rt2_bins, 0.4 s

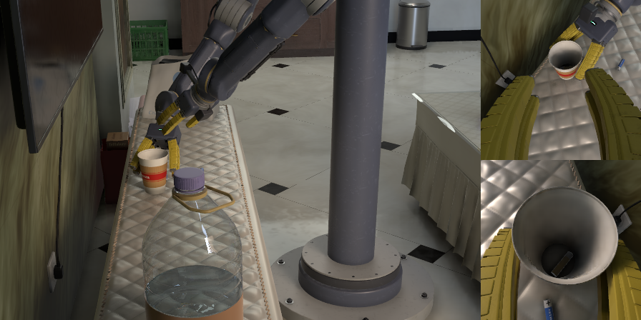R 607 -114 58, 49 64 -59, 80 -61 0, 93. L 579 9 236, 23 -73 -65, -95 -30 0, 59. Camera 1168 1697 821, -39 -85 -36, -91 42 -1

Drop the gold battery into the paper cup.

0 128 128 128 128 128 128 1 128 129 128 128 128 128 120
